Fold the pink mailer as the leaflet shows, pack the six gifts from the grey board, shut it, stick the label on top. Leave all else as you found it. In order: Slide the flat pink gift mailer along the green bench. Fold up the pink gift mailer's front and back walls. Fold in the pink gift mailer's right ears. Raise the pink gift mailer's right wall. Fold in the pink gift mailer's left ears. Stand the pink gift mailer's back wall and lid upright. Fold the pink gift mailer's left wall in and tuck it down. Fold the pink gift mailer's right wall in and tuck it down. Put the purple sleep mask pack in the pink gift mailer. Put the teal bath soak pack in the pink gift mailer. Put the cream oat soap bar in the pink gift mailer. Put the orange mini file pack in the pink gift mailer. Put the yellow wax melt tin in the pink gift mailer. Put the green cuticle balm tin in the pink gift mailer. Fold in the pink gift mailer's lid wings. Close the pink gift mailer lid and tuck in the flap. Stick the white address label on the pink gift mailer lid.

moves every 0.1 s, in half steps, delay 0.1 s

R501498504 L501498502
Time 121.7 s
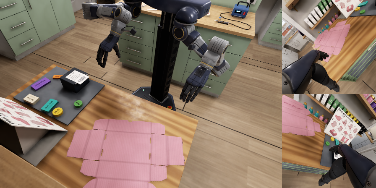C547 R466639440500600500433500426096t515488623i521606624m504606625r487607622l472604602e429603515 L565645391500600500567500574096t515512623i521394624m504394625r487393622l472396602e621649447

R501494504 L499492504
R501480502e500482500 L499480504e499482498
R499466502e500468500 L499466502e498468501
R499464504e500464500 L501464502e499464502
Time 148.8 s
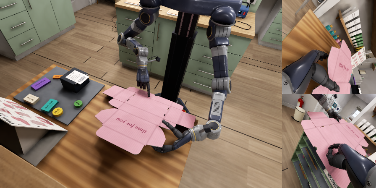C547 R516691437503598480510480402000t533579595i529609622m506540564r490538559l478537555e476664540 L528668346410500544540459582096t515513623i521394624m504394625r488394622l473398603e619658416

R498488497 L499498503
R499480489501506497500i499499500
R502472471500518491500i500501499
R506468453498530485500i500503499
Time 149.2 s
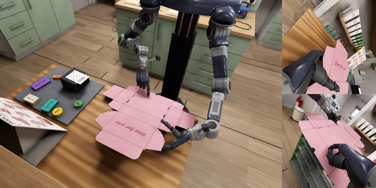C547 R515688434504598481506480402000t533579595i528606622m506540564r490538559l478537555e477666538 L527668346410500544540459582096t515513623i521394624m504394625r488394622l473397603e619658416

R509482442496540480500
R513500440495542478500 L501498502500502500500
R510520456496532484500 L499496507499502498500
R505534476495518491500 L498488513496502497500
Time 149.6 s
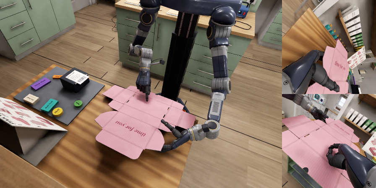C547 R518686422513596476475480405000t533579595i528609621m506540564r490538559l478537555e496677527 L527668346410500544541459582096t515513623i521394624m504394625r488394622l472397603e618658416

R500538491496508497500 L499468528489508492500
R499542498e493498508 L502446545483514486500
R497538499e502502503 L515432556481516486500i500501500
R500530500i499496502e503502498 L529428561479518487500
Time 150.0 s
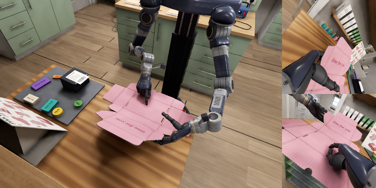C547 R518691419514595470469476408000t533579595i530616619m506540564r490538559l478537555e496677528 L528660354414511550543463582096t515513623i521392623m504394625r488394622l472397603e622658417

Ri499495502 L539434570477518488500i500503500
R498524501i499493503 L544444579477518488500i501505502
Ri499491504 L548460586479522487500i501506502e546500518
Ri498490505 L550476586482528487500i501507502e544498517
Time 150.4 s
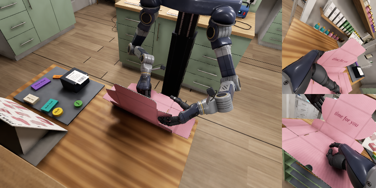C547 R518692419513594469469474408000t533579595i530618617m506540564r490538559l478537555e495677529 L537647370423528557550472582096t515513623i521394624m504393625r488393622l472397603e633658420

Ri498489505 L550502582482532487500i500507502e534502520
Ri497488506 L550526578481534486500i500506502
Ri497487506 L545548569481536486500i500502501
Ri497486506 L538562557483536486500i500495499
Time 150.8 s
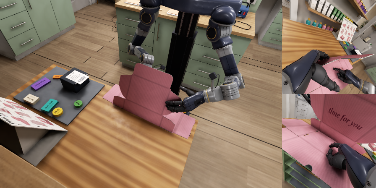C547 R518691419513594469469474408000t533579595i531618618m506540564r490538559l478537555e495677529 L549650388441545567566478572096t515513623i521402626m504394625r488392621l472397603e641659425

Ri497485506 L528558537487530489500i500492498r499502501
Ri496484506 L517546523489520492500
Ri496483507 L508526510494510494500i500497499r498501500
R500522504i496482507
